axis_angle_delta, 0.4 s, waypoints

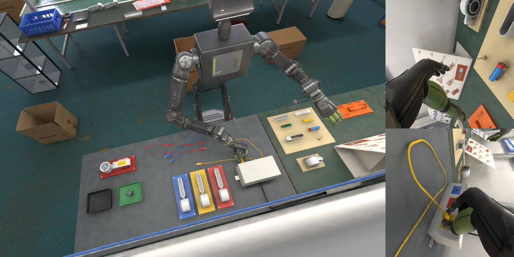R 539 -27 52, 73 1 -68, 1 100 3, 4, tips 16 33 125, 16 60 126, 7 45 64, -10 43 57, -22 42 52. L 450 494 164, 6 73 -68, -100 9 1, 96, tips 15 12 123, 21 -106 124, 4 -106 125, -13 -107 122, -28 -104 102. Base. Camera 821 -311 1043, -49 5 -87, 23 97 -7

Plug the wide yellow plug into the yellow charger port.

right position: 0.4 -0.1 0.0; rotation: -0.16 -0.47 -0.87 0.2; gripper: 0.0; thumb: 0.1 1.7 -0.5; index: 0.3 -1.6 -0.6; middle: 0.0 0.0 -0.1; ring: 0.0 0.0 -0.1; little: 0.0 0.0 -0.1
left position: 0.1 0.0 -0.1
base: 0.0 0.0 0.0
